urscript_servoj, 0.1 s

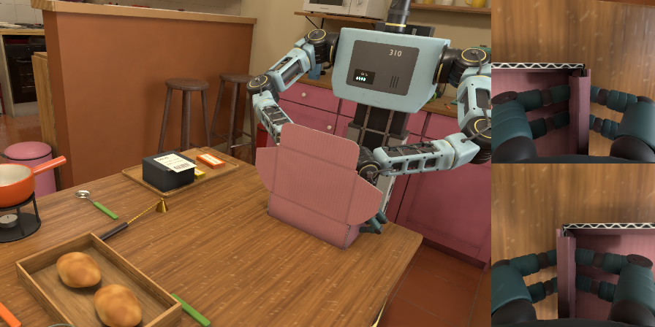R joints 53 22 -76 76 71 -95 -35, 413 -104 8, -33 -5 -94, 5 100 -7, 2, tips 19 -12 106, 19 7 104, -19 7 104, -19 -11 105. L joints 56 22 -78 73 71 -95 -43, 425 120 7, -31 9 -95, 7 99 8, 4, tips 19 12 106, 19 -8 104, -19 -9 104, -19 11 104. Torso joints 692. Base. Camera 1305 265 521, -79 -47 -39, -55 83 10
servoj([0.9337, 0.3849, -1.3310, 1.3211, 1.2432, -1.6554, -0.6085]) # right
rq_move(250) # right
set_thumb([0.019, -0.012, 0.106]) # right
set_index([0.019, 0.007, 0.104]) # right
set_middle([-0.019, 0.007, 0.104]) # right
set_ring([-0.019, -0.011, 0.105]) # right
servoj([0.9702, 0.3851, -1.3683, 1.2802, 1.2357, -1.6578, -0.7509]) # left
rq_move(245) # left
set_thumb([0.019, 0.012, 0.106]) # left
set_index([0.019, -0.008, 0.104]) # left
set_middle([-0.019, -0.009, 0.104]) # left
set_ring([-0.019, 0.011, 0.104]) # left
set_torso([0.692])
set_base([0.000, 0.000, 0.0000])

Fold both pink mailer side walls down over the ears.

servoj([0.9229, 0.3726, -1.3316, 1.2773, 1.2534, -1.6423, -0.6423]) # right
rq_move(255) # right
set_thumb([0.019, -0.007, 0.103]) # right
set_index([0.019, 0.000, 0.100]) # right
set_middle([-0.019, 0.001, 0.099]) # right
set_ring([-0.019, -0.003, 0.100]) # right
servoj([0.9586, 0.3708, -1.3636, 1.2255, 1.2516, -1.6418, -0.7896]) # left
rq_move(255) # left
set_thumb([0.019, 0.008, 0.102]) # left
set_index([0.019, -0.003, 0.100]) # left
set_middle([-0.019, -0.004, 0.099]) # left
set_ring([-0.019, 0.005, 0.099]) # left
set_torso([0.690])
set_base([0.000, 0.000, -0.0002])
